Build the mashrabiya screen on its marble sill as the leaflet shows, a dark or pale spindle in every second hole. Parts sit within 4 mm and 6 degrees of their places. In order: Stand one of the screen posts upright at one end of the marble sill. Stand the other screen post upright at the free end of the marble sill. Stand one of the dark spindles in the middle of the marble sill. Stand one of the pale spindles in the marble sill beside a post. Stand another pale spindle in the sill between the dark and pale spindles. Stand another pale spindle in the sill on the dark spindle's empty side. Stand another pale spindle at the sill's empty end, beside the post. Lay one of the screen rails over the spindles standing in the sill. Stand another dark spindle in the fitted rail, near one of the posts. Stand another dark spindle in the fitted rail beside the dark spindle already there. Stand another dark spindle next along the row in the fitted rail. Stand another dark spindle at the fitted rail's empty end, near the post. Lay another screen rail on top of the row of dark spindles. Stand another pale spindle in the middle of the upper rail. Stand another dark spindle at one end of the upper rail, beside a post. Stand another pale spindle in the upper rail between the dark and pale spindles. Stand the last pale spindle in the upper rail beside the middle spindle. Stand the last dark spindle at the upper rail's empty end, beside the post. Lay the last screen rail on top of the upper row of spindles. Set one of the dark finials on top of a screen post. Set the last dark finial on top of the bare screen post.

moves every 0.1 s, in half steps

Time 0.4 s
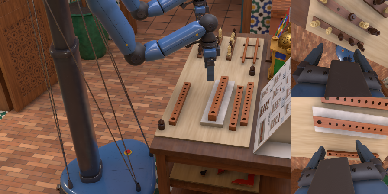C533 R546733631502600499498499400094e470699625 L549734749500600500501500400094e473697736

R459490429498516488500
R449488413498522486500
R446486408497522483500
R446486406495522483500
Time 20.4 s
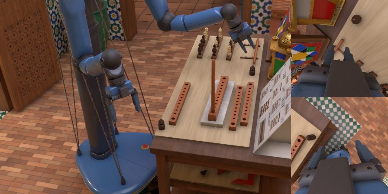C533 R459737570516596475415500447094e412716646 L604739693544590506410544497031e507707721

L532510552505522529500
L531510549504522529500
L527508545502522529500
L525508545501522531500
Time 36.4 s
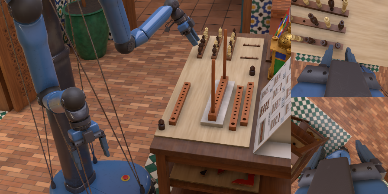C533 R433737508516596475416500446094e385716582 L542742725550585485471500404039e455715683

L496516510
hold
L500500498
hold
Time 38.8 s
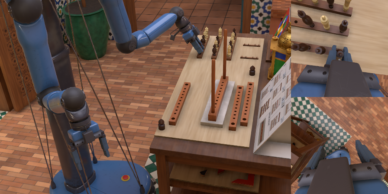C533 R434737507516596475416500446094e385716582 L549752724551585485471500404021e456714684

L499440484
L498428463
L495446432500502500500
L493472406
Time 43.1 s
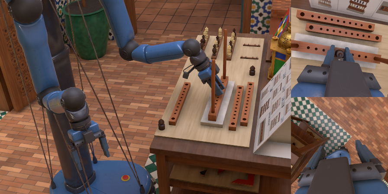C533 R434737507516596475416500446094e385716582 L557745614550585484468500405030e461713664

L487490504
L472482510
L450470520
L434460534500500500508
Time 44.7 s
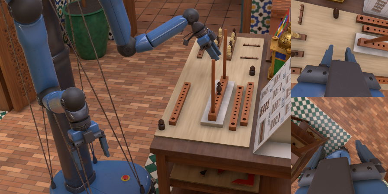C533 R434737507516596475416500446094e385716582 L563738677550585483469499405038e458715676

L537504597502498500500
L537502597
L537502597
L537504597500498500500
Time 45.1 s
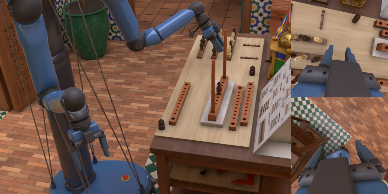C533 R433737507516596475416500446094e385716582 L572739699550585484470500405038e469712682

L536512593
L535518585
L523522558
L509524530
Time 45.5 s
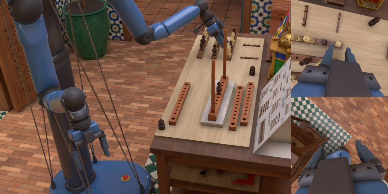C533 R434737508516596475416500446094e385716582 L578743714550585484470499405038e477708690

L502514511
hold
hold
L500500498
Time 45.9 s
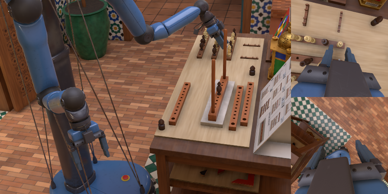C533 R433737507516596475416500446094e385716582 L578744715551585484471500404038e478708690

hold
hold
L507510497
L513522494
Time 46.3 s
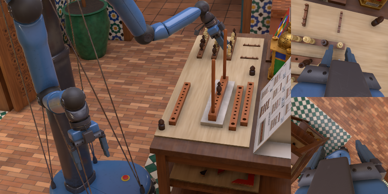C533 R433737507516596475416500446094e385716582 L579746714550585484471500404038e478708690

L519534493
L523540494
L521536495
L515526496
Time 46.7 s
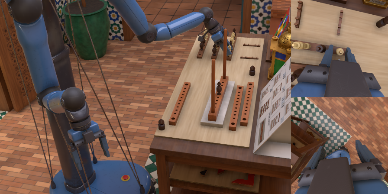C533 R434737507516596475416500446094e385716582 L584754713550585484471500404038e481706690

L509512497
L502502498
hold
L498498500500500500462
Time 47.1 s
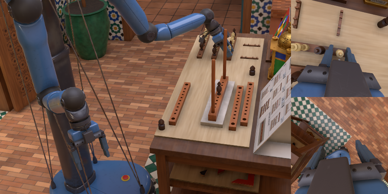C533 R433737507516596475416500446094e385716582 L584755713551585484471500404038e481706690

hold
L500500500
hold
hold
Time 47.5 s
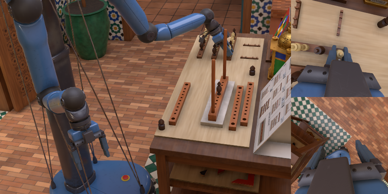C533 R434737507516596475416500446094e385716582 L584755713550585484471500404021e481706690

hold
hold
hold
L500484500
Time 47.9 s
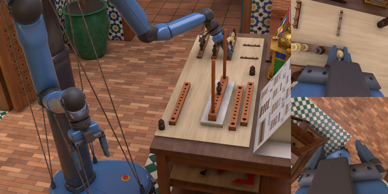C533 R433737507516596475416500446094e385716582 L584754713550585484471500404019e481706690

L498466498
L494442487
L487430470500502500500
L475444441500506500500
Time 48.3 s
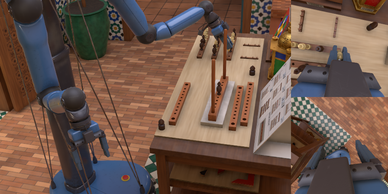C533 R434737508516596475416500446094e385716582 L582742708550585484470500405017e480707689

L463470417500508500500
L458486404500510500500
L457494400500510500500
L455498400498510500500
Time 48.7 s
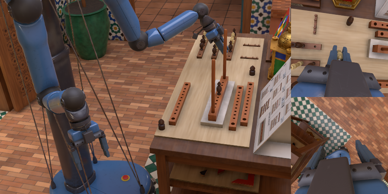C533 R433737507516596475416500446094e385716582 L573739687549585481463500407017e471711681

L455498402498510500500
L455498402500510500500
L455498400500510500500
L455498400498510500500
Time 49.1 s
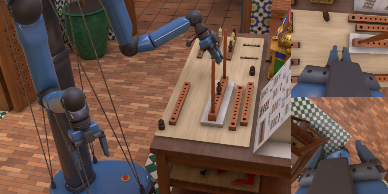C533 R433737507516596475416500446094e385716582 L563738665548585477457501410017e460714675

L457496402498510500500
L457496402500510500500
L457498402500510500500
L455498400498510500500
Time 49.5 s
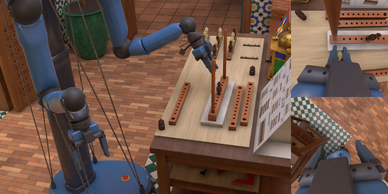C533 R433737507516596475416500446094e385716582 L553738643546585474450501413017e453715673

L455496400498510500500
L455496402500510500500
L455498402500510502500
L455496402498510502500
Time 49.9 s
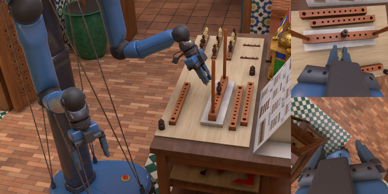C533 R433737507516596475416500446094e385716582 L543737621544585471444501417017e450715671

L459496400498510500500
L472500398500510500500
L488506399500508500500
L522514410498506500500
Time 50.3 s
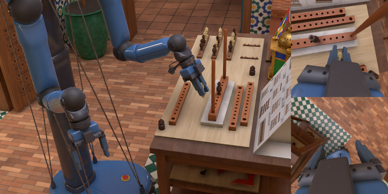C533 R433737507516596475416500446094e385716582 L539738599543585468439501421017e454715666

L550520429498506500500
L552516456
L540510480
L523504496
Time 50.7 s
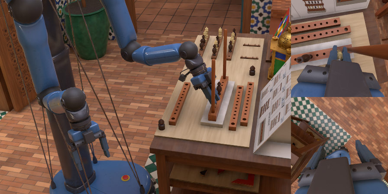C533 R434737507516596475416500446094e385716582 L548741590542585467437500422017e463712658

L508500501500500500500
hold
hold
L498504502
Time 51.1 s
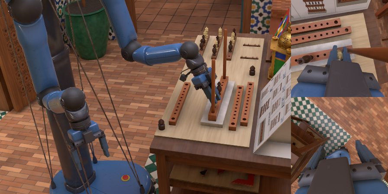C533 R433737507516596475416500446094e385716582 L549741590542585467437500422017e464712658

L498510502502500502500
L498514502
L500512500
L500508500
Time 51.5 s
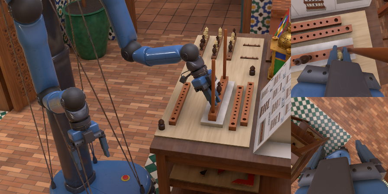C533 R433737507516596475416500446094e385716582 L549744590541585467437500422017e464712658

hold
hold
L500500502500500500510
L500500502500500500509
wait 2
